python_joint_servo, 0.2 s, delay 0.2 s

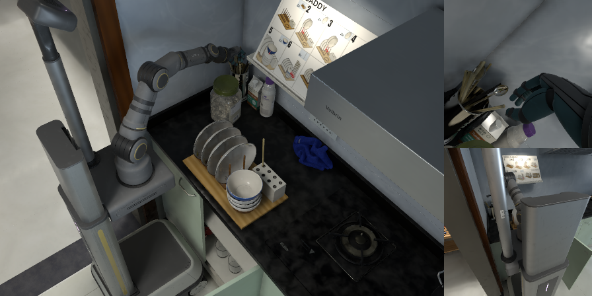R joints -21 33 -6 79 -46 14 53, 676 164 1070, 37 0 -93, 92 9 37, 13, tips 13 26 105, 20 52 106, 5 52 105. Torso joints 573. Base. Camera -284 -1025 2323, 38 51 -77, 81 -59 0
arm.servo_j([-0.374, 0.583, -0.098, 1.387, -0.802, 0.239, 0.918])
arm.gripper.move(0.013)
arm.move_thumb(0.013, 0.026, 0.105)
arm.move_index(0.020, 0.052, 0.106)
arm.move_middle(0.005, 0.052, 0.105)
torso.move(0.573)
base.move(0.000, 0.000, 0.000)

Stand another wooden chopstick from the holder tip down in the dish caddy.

arm.servo_j([-0.424, 0.689, -0.173, 1.328, -0.822, 0.191, 0.989])
